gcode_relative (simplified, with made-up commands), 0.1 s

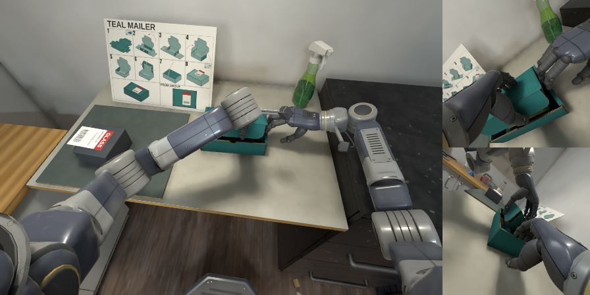R 585 -105 959, 7 55 -83, 10 83 55, 55, tips 15 12 124, 21 81 125, 4 82 125, -12 82 121, -27 84 109. L 581 4 999, 16 0 -99, -99 -3 -16, 79, tips 14 0 124, 21 -93 125, 4 -95 125, -12 -93 122, -27 -90 108. Base. Head 8 52. Camera 106 10 1475, 61 9 -79, 14 -99 0

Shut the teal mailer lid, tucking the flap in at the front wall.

T1 G91 G1 X0.1 Y0.0 Z0.8 A0.0 B0.0 C0.0 S50.8
T1 M100 (middle) -0.6 -1.0 0.0
T2 G91 G1 X-0.6 Y-0.1 Z-2.2 A0.1 B-1.0 C-0.1 S60.7
